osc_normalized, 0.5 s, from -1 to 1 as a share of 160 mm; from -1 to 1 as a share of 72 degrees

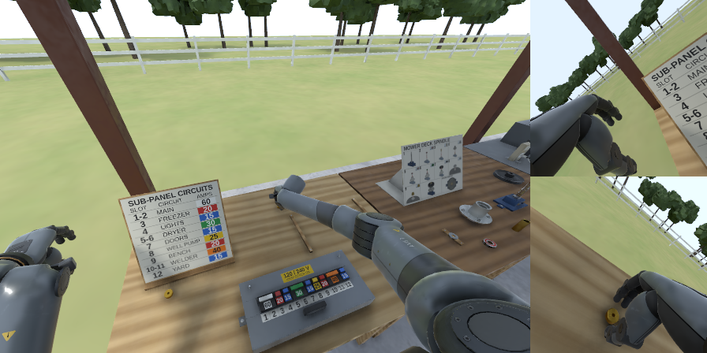R 739 -292 33, 0 1 -100, 100 -9 0, 42, tips 17 17 123, 26 75 125, 6 75 124, -13 41 67. L 521 361 272, 33 11 -94, -90 -24 -35, 69, tips 17 -4 124, 27 -89 125, 6 -89 124, -13 -40 67. Base. Camera 133 -26 706, 76 -24 -61, -30 -95 0

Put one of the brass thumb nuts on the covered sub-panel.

[0.002, 0.000, -0.098, 0.000, 0.000, 0.000, 0.45, 0.001, 0.034, 0.000, -0.004, -0.048, 0.000, 0.000, -0.041, 0.000, 0.000, 0.000, 0.000, 0.000, 0.000, 0.000, 0.000, 0.000, 0.000, -0.43, 0.000, 0.000, 0.000, 0.000, 0.000, 0.000, 0.000, 0.000, 0.000, 0.000, 0.000, 0.000, 0.000, 0.000, 0.000]
